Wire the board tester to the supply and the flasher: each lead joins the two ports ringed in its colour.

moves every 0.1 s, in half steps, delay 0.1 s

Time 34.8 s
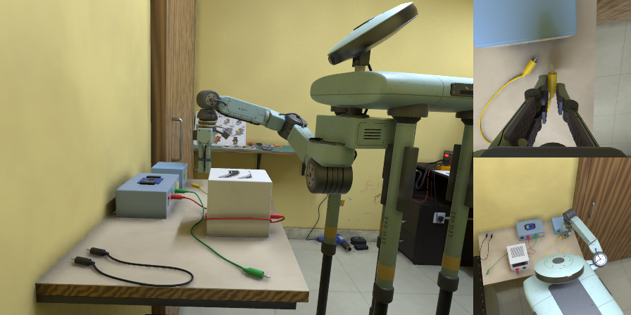C510 R470556535499600500503500600011e552519565

R484522501
hold
hold
hold
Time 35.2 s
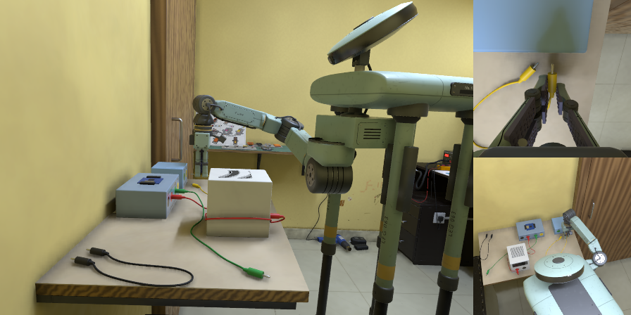C510 R467559535499600500498500600011e550521565

hold
hold
R493500501500498500500
R484500501
R482502501
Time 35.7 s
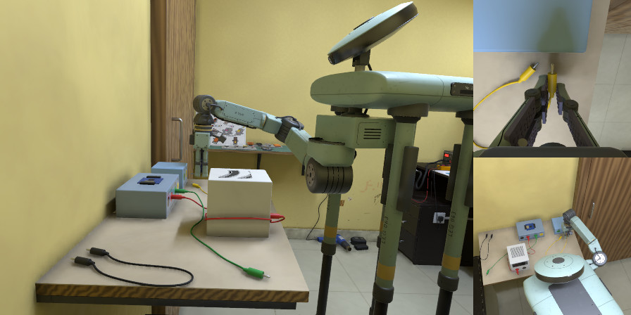C510 R466559535499600500497500600011e549521565

R483502500
R484500498
R487498498
R489500500
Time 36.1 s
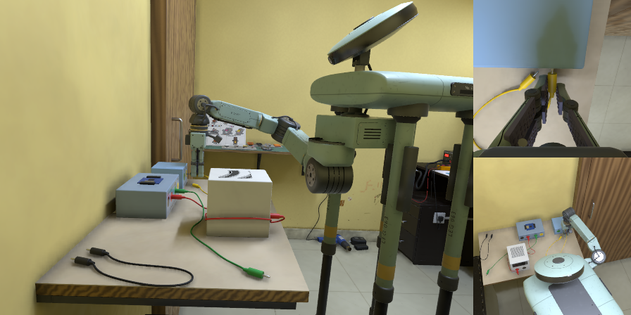C510 R463560535499600500497500600011e546521564

R489500500
R492500500
hold
hold
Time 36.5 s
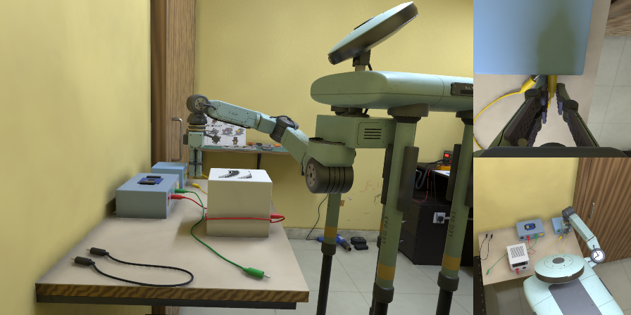C510 R461559535499600500497500600011e545521564

hold
R489500500
R482502501
R480502499
R477502499
